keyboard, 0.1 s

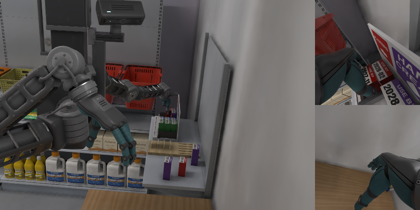R -85 389 648, 1 100 0, 90 -1 -43, 96, tips 15 -12 123, 21 106 124, 4 106 125, -13 107 122. L 133 861 2002, 14 99 2, -5 3 -100, 40, tips 15 -9 124, 15 -82 125, 7 -45 63, -10 -43 56. Base. Camera 953, 3 38 92, 100 -7 0

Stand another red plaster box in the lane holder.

L> r1 thumb 0 -1 0 middle 0 0 2 ring 0 0 2
